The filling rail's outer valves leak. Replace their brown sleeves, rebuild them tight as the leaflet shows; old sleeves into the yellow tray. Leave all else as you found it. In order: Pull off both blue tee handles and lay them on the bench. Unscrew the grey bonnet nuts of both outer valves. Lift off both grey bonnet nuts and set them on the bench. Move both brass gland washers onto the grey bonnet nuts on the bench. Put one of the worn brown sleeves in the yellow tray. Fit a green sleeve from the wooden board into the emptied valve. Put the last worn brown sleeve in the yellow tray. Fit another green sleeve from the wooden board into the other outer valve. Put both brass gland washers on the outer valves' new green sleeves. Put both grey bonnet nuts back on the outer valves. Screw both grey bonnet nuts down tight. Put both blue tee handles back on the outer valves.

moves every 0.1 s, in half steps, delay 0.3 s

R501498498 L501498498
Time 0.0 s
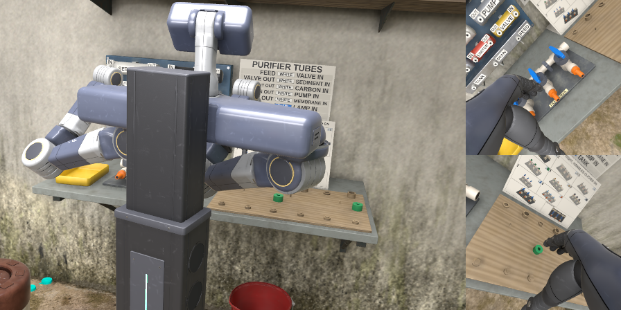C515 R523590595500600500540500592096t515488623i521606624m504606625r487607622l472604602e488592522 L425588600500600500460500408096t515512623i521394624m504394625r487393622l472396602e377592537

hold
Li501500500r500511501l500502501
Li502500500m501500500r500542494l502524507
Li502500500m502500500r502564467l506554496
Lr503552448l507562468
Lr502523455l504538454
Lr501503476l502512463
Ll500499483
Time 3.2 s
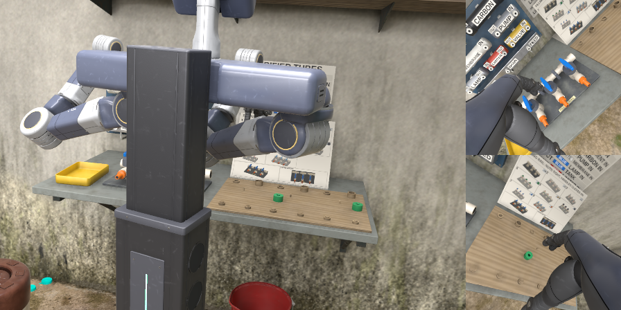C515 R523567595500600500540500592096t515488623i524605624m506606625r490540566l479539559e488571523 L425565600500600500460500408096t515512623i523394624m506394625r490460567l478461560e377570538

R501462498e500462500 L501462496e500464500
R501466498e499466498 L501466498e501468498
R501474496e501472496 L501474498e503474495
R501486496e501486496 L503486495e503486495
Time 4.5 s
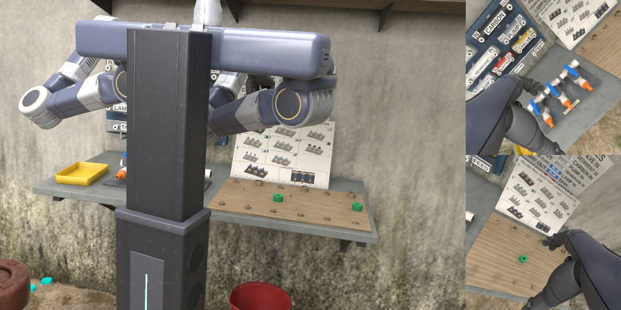C515 R523554595500600500540500592096t515488623i524605624m506606625r490540566l479539559e488556522 L425552600500600500460500408096t515512623i523394624m506394625r490460567l478461560e377556537

R511464522514492498500e521500523
R512456526518488497500e527500527
R515448529521486494500e532502530
R516440531524484491500e539502534
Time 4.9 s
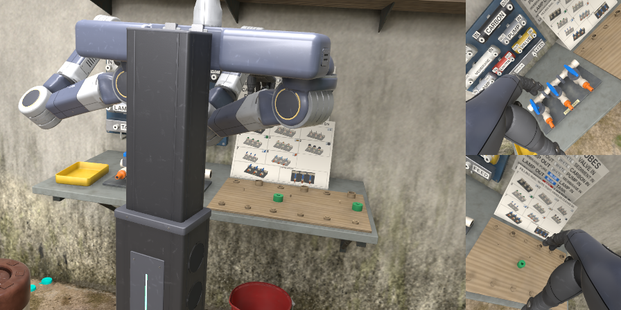C515 R524551597501600504538496593096t515488623i524605624m506606625r490540566l479539559e490557524 L425552600500600500460500408096t515512623i523394624m506394625r490460567l478461560e377556537

R516432531526480488500e549500539
R516428531527478486500e556502540
R515428529528476483500e564504539
R512428526527474477500e572504539
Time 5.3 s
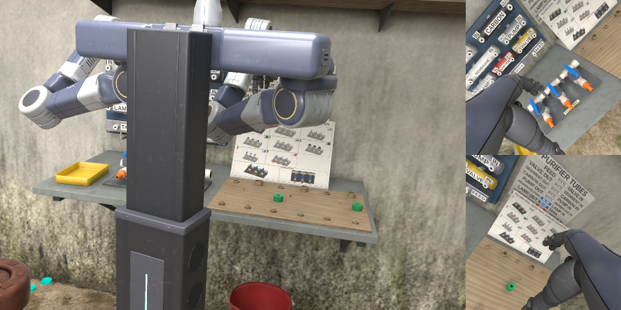C515 R527540605505598520527479594096t515488623i524605624m506606625r490540566l479539559e497557531 L425552600500600500460500408096t515512623i523394624m506394625r490460567l478461560e377556537

R507432523525472474500e577504535
R504440520522470470500e583502532
R500452515519468467500e590500527
R498466513516466464500e599500523
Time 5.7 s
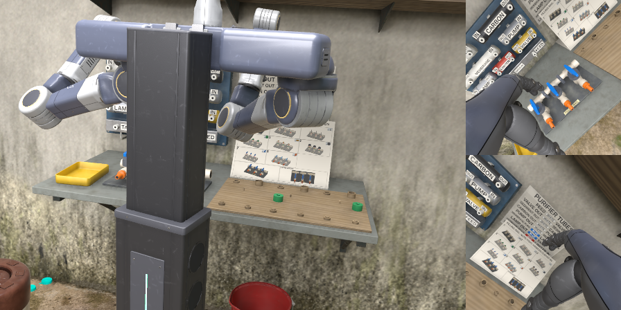C515 R530523613513590541505458591096t515488623i524605624m506606625r490540566l479539559e511557540 L425552600500600500460500408096t515512623i523394624m506394625r490460567l478461560e377556537

R495484512509464462500e603500515
R495504510503464461500e604500506
R498524507499466463500e606500497
R503546503493466462500e607502489
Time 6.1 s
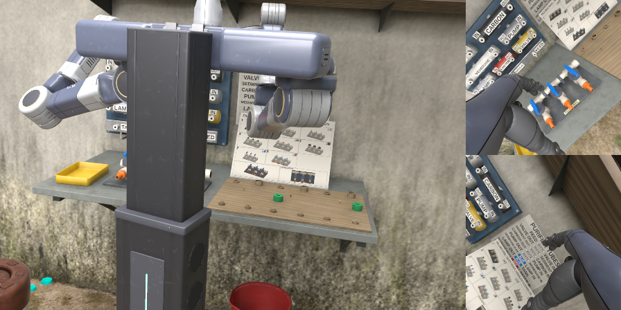C515 R530512619523578557471449581096t515488623i524605624m506606625r490540566l479539559e531557547 L425552600500600500460500408096t515512623i523394624m506394625r490460567l478461560e377556537

R510568499486466467500e609498480
R519584494479468471500e606496472
R529598487474470475500e600496464
R538606480471470480500e596494457
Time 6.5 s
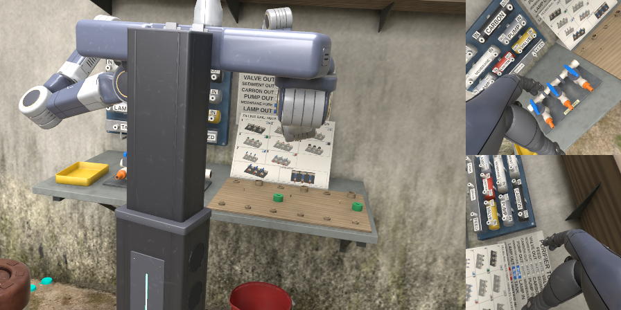C515 R530517621530571564437464569096t515488623i524605624m506606625r490540566l479539559e555557546 L425552600500600500460500408096t515512623i523394624m506394625r490460567l478461560e377556537

R544612472467474487500e591494450
R551614462465478494500e582494446
R555610452464480498500e574494442
R555606446465484502500e568492440
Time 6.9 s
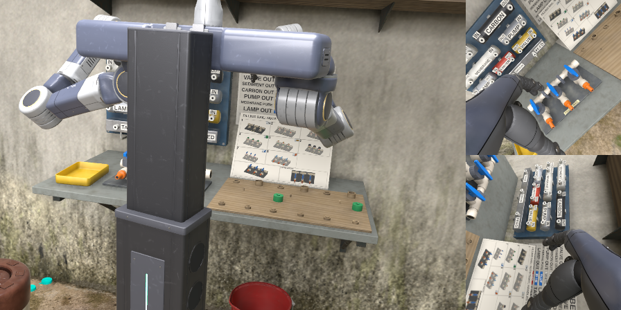C515 R535539619531576557418492556096t515488623i524605624m506606625r490540566l479539559e578556539 L425552600500600500460500408096t515512623i523394624m506394625r490460567l478461560e377556537

R555598440465490508500e559494438
R552588436466492512500e551496439
R546578436469494514500e543492443
R542568437473498514500e538492445
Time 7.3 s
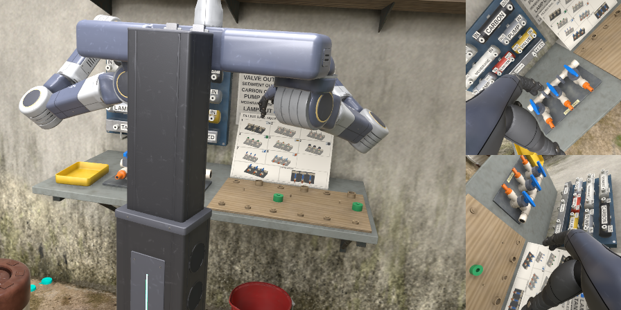C515 R547565609527588539410508543096t515488623i524605624m506606625r490540566l479539559e595555525 L426552600500600500460500408096t515512623i523394624m506394625r490460567l478461560e377556537

R537558441475500516500e531494449
R531548445478502517500e524496455
R525538453482504516500e520496461
R521532460485504513500e515496466
